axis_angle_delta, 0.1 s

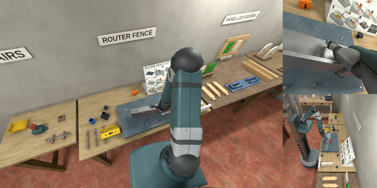R 418 -41 119, -26 23 -94, 86 -39 -33, 0, tips 65 95 79, 22 50 88, 5 48 83. Base. Camera 15 159 926, 62 -11 -78, -17 -99 0

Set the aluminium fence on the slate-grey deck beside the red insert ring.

position: 0.1 0.0 0.2; rotation: -0.44 -0.90 0.08 0.5; thumb: -0.1 0.0 0.0; index: 0.0 -0.2 -0.5; middle: 0.0 -0.1 -0.6
base: -1.0 0.0 -2.9
